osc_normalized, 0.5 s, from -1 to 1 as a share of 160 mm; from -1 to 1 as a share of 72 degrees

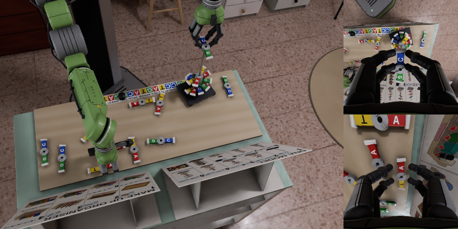R 529 -394 53, -2 -4 -100, 88 -48 0, 33, tips 19 -24 147, 18 25 146, -18 24 147, -18 -24 147. L 513 97 293, 6 -6 -100, 57 82 -2, 17, tips 18 16 146, 18 -17 146, -18 -18 146, -18 17 146. Base. Camera 907 -552 1063, -30 40 -87, 73 69 6

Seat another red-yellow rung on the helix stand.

[0.000, 0.000, 0.000, 0.000, 0.000, -0.003, 0.48, 0.000, 0.000, 0.000, 0.000, 0.000, 0.000, 0.000, 0.000, 0.000, 0.000, 0.000, 0.000, 0.000, 0.001, -0.303, 0.000, 0.000, 0.000, 0.95, 0.000, 0.000, 0.000, 0.000, 0.000, 0.000, 0.000, 0.000, 0.000, 0.000, 0.000, 0.000, 0.000, 0.000, 0.000]
